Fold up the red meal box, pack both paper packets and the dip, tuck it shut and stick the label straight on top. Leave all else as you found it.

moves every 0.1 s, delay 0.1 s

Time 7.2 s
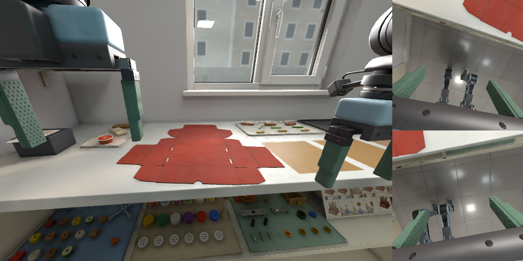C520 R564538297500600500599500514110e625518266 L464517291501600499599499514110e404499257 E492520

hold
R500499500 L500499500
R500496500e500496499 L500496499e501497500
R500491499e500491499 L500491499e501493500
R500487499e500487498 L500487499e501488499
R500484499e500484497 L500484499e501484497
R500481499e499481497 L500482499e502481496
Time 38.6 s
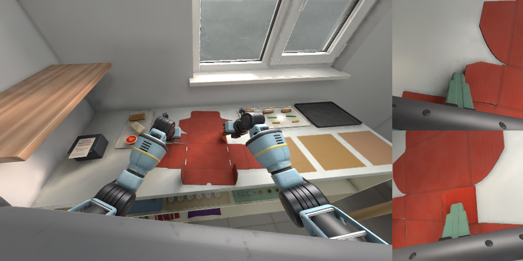C546 R534637375465584541593532515000e574603280 L465645375500590544600500499000e435611282 E505546

R486526500 L500500500
R495518500 L503494500500502497500
L508487500500503494500
L514481500500504491500
L520478500500506489500
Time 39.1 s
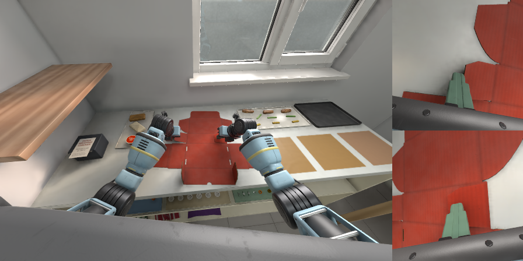C546 R529644376463583542593534516000e570604280 L467642376506589544600495497000e435611282 E505546

R498508499 L531479500500507487500
L540485499499507487500
L544494500499507488500
L542503501500506489500
L537513501500504492500
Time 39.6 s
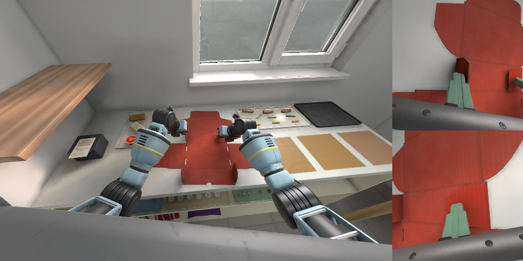C546 R529643376463583542593534516000e569604280 L484634375530586542595473486000e439610284 E505546

L532520501500503495500
L523523501500501497500
L514522500
L506514500
R499507499 L502506500499501500500
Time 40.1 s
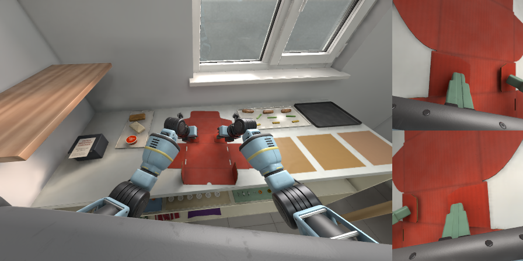C546 R529644376463583542593534516000e570604280 L497643375537583541593467483000e447610283 E505546

R502501499496501497500 L498499501494500503500
R506492499493502495500 L493490501490499507500
R512482499492503492500 L487480501488499509500
R514474500492503491500 L486474499488499509500
R513473500491503490500 L487474496488498510500
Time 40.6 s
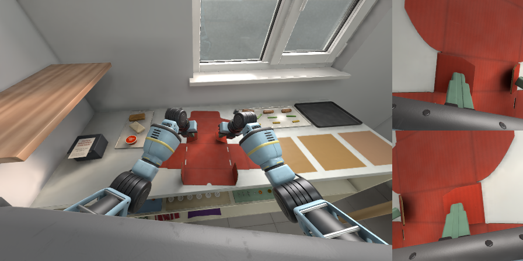C546 R532638375472589535596526510000e570601282 L493637375528591529596474488000e448605288 E505546

R513474500491503491500 L488477494487498510500
R513474501491503491500 L488477493487499510500
R513476502491503491540 L489478490487499510540
R512482503492502492540 L489484488488499509540
R512489504494502493540 L489489487490499508539
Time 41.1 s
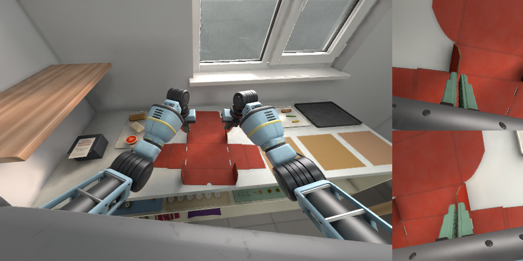C546 R540624376490597521599510501012e568588292 L486624371510599508599491495013e450592298 E505546

R508496503 L493495492494499505500
R503499501499500499500 L498499497
hold
hold
R497514503500500493500 L500504501
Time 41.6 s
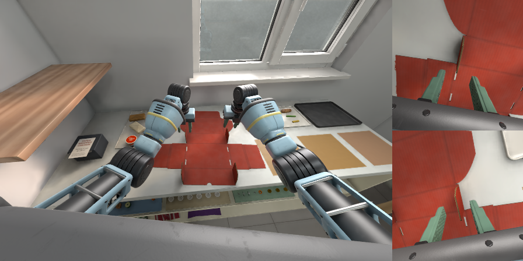C546 R542622377495598517600506500045e567582295 L484622368504600500600496496045e451588300 E505546

R495528505500500487500 L500508501
R496531505500500490500 L500511500
R500526505 L500510500
R501518503 L501510500500500499500
R501509501500500500460 L501510500
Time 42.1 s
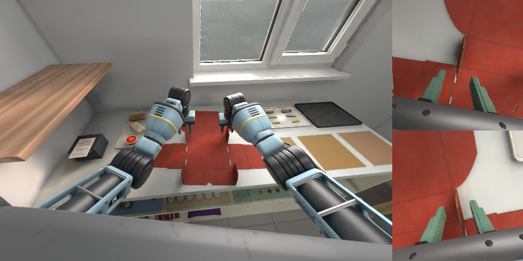C546 R542635380507598517600493500045e560581296 L484626368504600500600496496045e451589300 E505546

R499504500500500500460 L501510500
R499501500501500500460 L501509500
R500500500501500500472 L501509500
R501500499502500500500 L500509500
R500499499505500500500 L500506501
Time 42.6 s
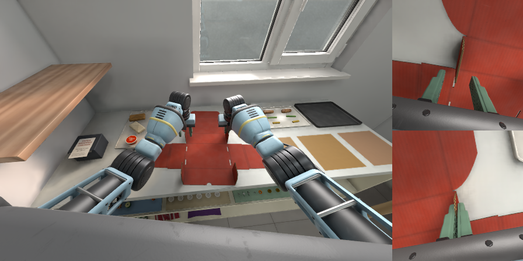C546 R542636380507598518600493500003e560581296 L484631368505600500600495496045e451591299 E505546

R501497497508501500500e519520489
R501495495513501500500
R501493493518500500500
R501493491520500500500
R501494491520500500500
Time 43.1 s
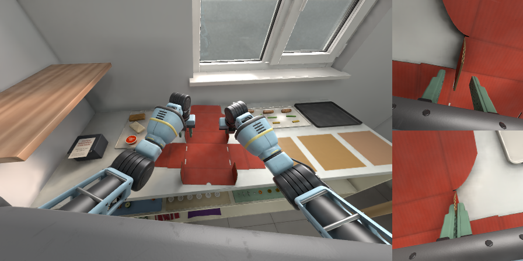C546 R541633377507591540600493498002e570593289 L484632369505600500600495496045e451591299 E505546

R501495491520500499500
R501495491520500499500 L500500500499500500475
R501496491519500500500
R501497492517500500500 L500500500500500500460
R500499495512500499500 L500501499501500500500
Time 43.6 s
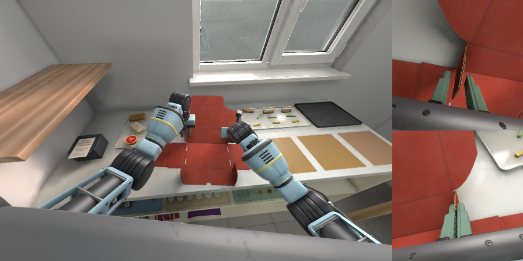C546 R542630372507573568600494496002e580606274 L484632369505600500600495496019e451590299 E505546

R500500498506500499500 L500500499502500500500
R501499499504500500500 L499500499503500500500
R501500498504500500500 L499500499503499500500
R501500498504500500500 L499500499504499500500
R501500498505500499540 L499500499504499500500
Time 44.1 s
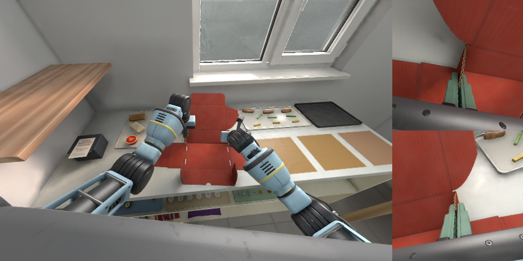C546 R541630370507566575600495496002e582610269 L485632368504600504600496495002e450593297 E505546

R501501498504501499540 L499500499503499500500
R500499497503500500540 L500500499503499500500
R500493489501499502530 L501500498507499499500
R501488477499498503500 L500501496511500499500
R501488464498497503500e520504481 L500501494513500500500
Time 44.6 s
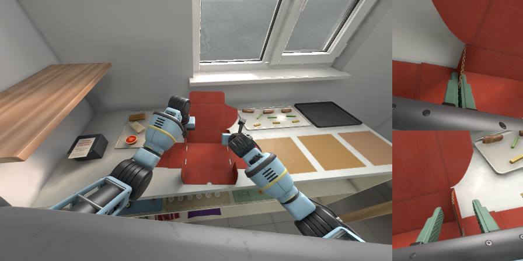C546 R542628366505562578600497496055e584612265 L484632367505599512600496496002e449597294 E505546

R501492456500497502500e522506474 L500500494513500500500
R501499452502498501500 L500501494512500500500e487518483
R500504451504500500495 L499501494512500500500
R499509451507500500500 L500501494512500500500
R499513453510500500500 L500502495512500500500
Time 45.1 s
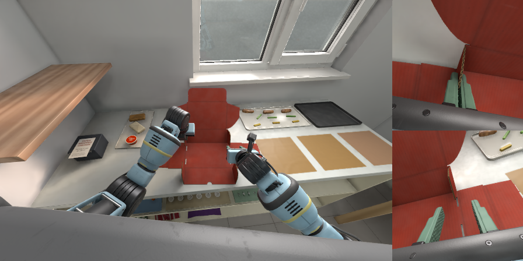C546 R542626342501560580600499499050e594616250 L484632363505594534600497495002e443608285 E505546

R500515456512500500500e512506448 L500502495512500500500
R500515460513501500500e510503450 L500502495512500500500
R500513468511501499500 L500502495512500500500
R499510476508500499500 L500502495512500500500
R500505487 L499501497508500500500
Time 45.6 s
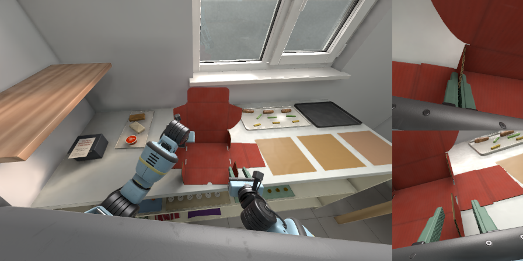C546 R542633321501542591600499499050e600619224 L485633360505584553600498495002e438615276 E505546

R500502496501500500500
hold
R500501501
hold
hold
L500500501
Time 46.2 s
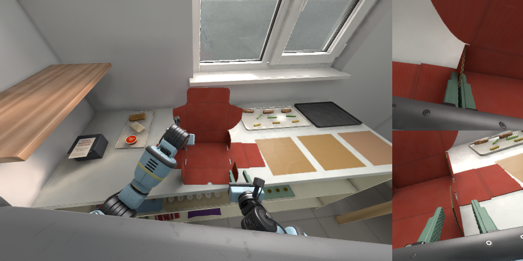C546 R542634318501540592600499499050e600619219 L484633360505582557600498494002e437617273 E505546

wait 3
R501500503501499501500 L500502500502500500500
R502500505501497501460 L499504500503500500500
R502500504500498500460 L499505499505500500500
R501500502500499500460 L500503498507500500500
R500500500501500500471 L500502497508500500500
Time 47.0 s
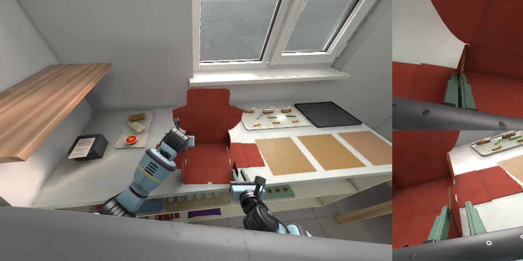C546 R542634320498539592600500502022e602618220 L484635360505579561600498494002e436618271 E505546

R500500500500500500500 L499502497508500500500
R501499502496501500500 L499501498508500500500
R501497504492501499500 L499499498508500500500
R501497506488500499500 L499496498507500501500
R501496507484500500500 L499494497507500501500
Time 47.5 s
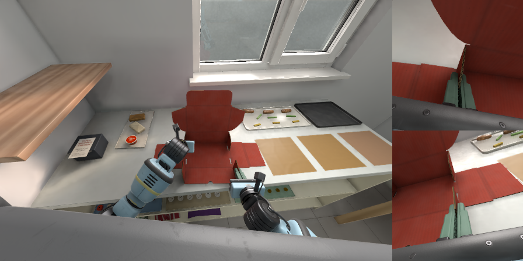C546 R542633321498546589600500502002e602618223 L484635358506570571600498494002e433621265 E505546

R500496508482501500500 L500492497508500501500
R499496508482501499500 L499492497508500500500
R499497509482501499500 L500492497507500500500
R500498509482501500500e490496536 L500492497507500500500
R500499509482501500500 L501493496508500500500
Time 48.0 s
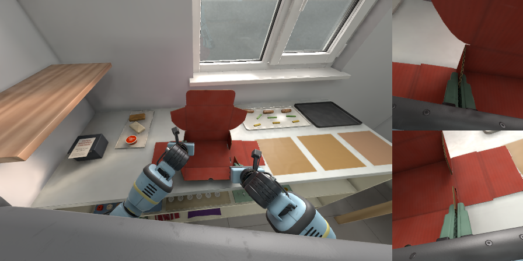C546 R542631326498572570600500503003e600617239 L484631357504561579600500494002e431623261 E505546

R500499509482501500500 L500493495508500500500
R500499509482501499500 L500493495508500500500
R500500510482501499500 L500494496507501500500
R500501510482501500500 L500493496507501500500
R500502510482500500500 L500494495507501500500
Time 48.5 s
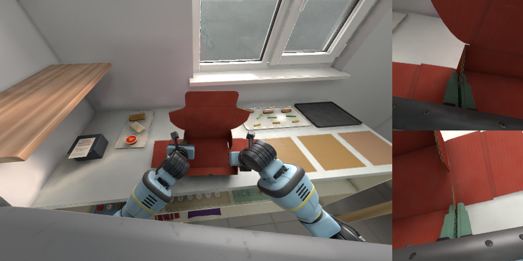C546 R542631331499591542600500502002e593614256 L484628354504550587600501495002e429624256 E505546

R499503509482500500500 L501494494508501500500e493501493
R499503509483500500500e490484528 L501494495508500500500
R499504509483500500500e495480529 L501494495508500500500
R499505508484500500500e496480526 L501495495508501500500
R499504505490500500500e497488516 L501500495512501501500
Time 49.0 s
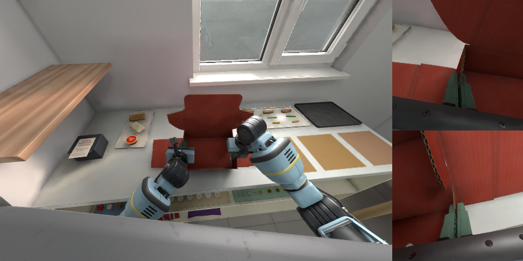C546 R542632336499599511600500502002e586606272 L484625352504538593600502495002e426625252 E505546

L501505496515501501500
L501506497511501500500
R500501500500500500528 L501504498505501500500
R500497500 L501506501
R500491500501500501500e506494503 L501508502498500500500
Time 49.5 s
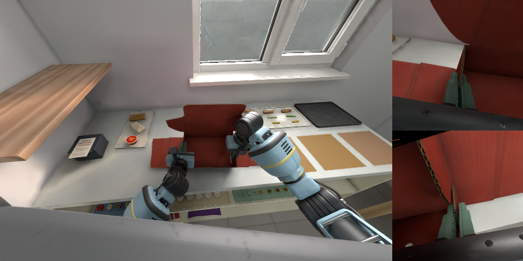C546 R542632336500600505600500502015e586603276 L484625351505523597600503494002e425627247 E505546

R500481498506500502500e519489501 L500513507492499500500
R503476496511499504500e530487497 L500519510486499500500
R512482497514498505500e539489488 L500522511483499500500
R521491499515498505500e543492478 L500524511482499500500
R528499500516498506500e542497467 L500525510482499500500
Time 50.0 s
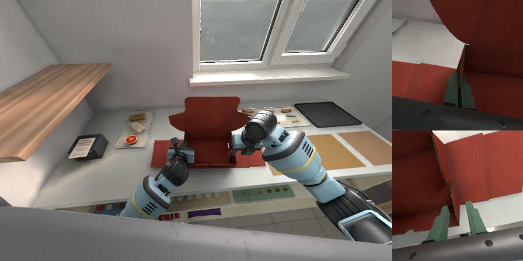C546 R545623335494597522600505504030e597598274 L484631354505546589600501493002e426625253 E505546

R529506498517498506470e539501458 L499524508484499500500
R526513493517498505500 L499517505491499500500
R521516487517498505500
R515520481517498505500
R511522478517499505500 L499507501501499500500
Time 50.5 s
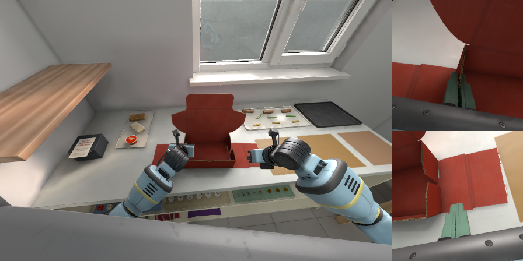C546 R559629331483585550599513511000e618598252 L484637357506563577600500493002e429623261 E505546

R508520479515499505500
R506516483512498504500
R503509492
R501503498
hold
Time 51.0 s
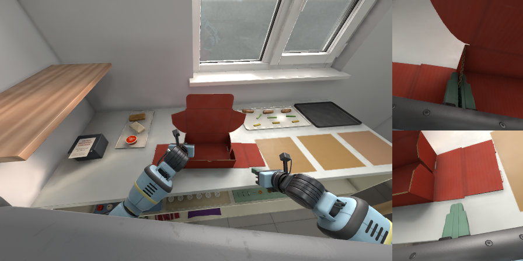C546 R562637322476572565597517517000e626597229 L484637357506563577600500493002e429623262 E505546

R500501501500500500500
hold
hold
R500500501 L497507501502499492500
L494507501502499485500
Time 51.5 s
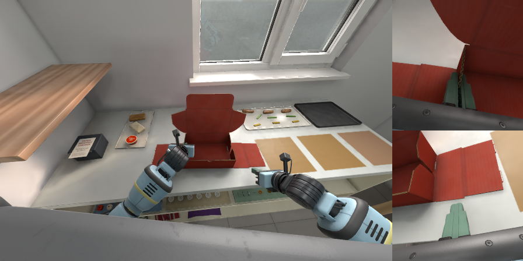C546 R562637322476572565597517517000e626597229 L484637357507563577600498493002e429623261 E505546

L495506501502499489500
R500502502501500500500
R502511506504499501500
R502519510507498502500
R501516517506498502500
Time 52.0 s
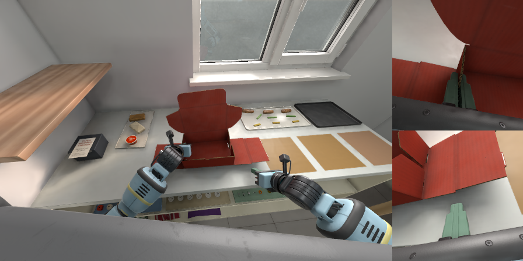C546 R562640324475569567597517519000e625598228 L483637357514562577599486493002e426624258 E505546

R500509523
R500503526501500500500
R499501523
R498497513499500500500 L501507500500499503500
R496492504498500500500 L502508500499499507500
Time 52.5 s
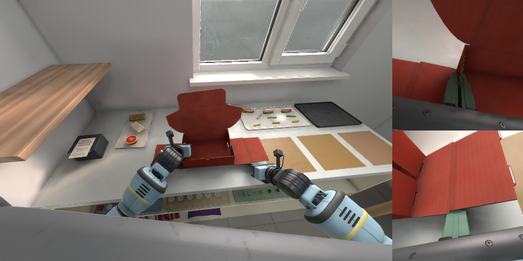C546 R562643335473566570596517521000e621602233 L483637357513562577599486494002e426624258 E505546

R493486500498499501500 L504510499498500509500
R490480499497498502500 L504511499498500510500
R487475500495496504500
R485472501492494506512 L502511498497501504500
R491472506491493508500
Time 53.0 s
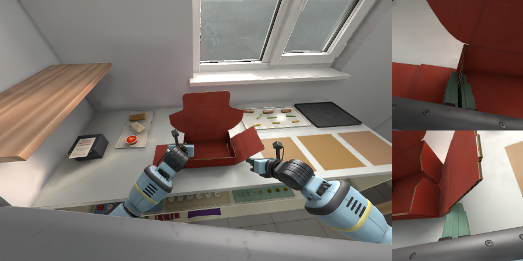C546 R557634335468570564595523523000e622599239 L484637357506563577600497495002e430623261 E505546

R500474511491493509534
R506477515492492510500
R506480517493492511531
R501484519494493510500
R492488520495495509522
